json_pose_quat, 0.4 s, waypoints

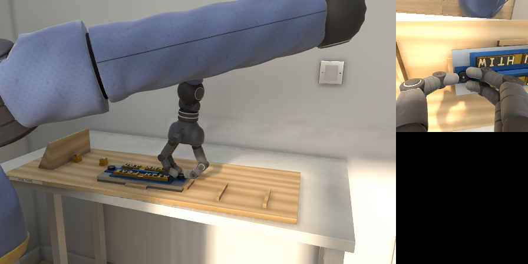R 641 -243 45, -1 10 -99, -5 99 11, 13, tips 0 -18 158, 15 17 161, -15 19 161. Base. Camera -232 -723 447, 87 42 -26, 44 -90 1
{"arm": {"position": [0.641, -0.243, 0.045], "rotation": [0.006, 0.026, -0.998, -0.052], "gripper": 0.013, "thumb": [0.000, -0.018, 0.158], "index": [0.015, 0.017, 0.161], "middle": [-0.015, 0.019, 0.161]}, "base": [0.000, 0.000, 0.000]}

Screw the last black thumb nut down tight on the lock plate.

{"arm": {"position": [0.640, -0.244, 0.044], "rotation": [0.026, -0.360, -0.932, -0.043], "gripper": 0.000, "thumb": [0.000, -0.015, 0.157], "index": [0.015, 0.012, 0.158], "middle": [-0.015, 0.012, 0.157]}}
